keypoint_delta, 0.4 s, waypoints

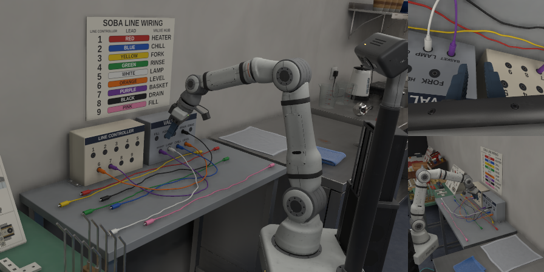R -82 531 1584, -39 91 13, -30 1 -96, 23. Base. Camera 681, 3 32 95, 100 -9 0

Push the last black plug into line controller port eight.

R422513392477500457514499454 B500500500
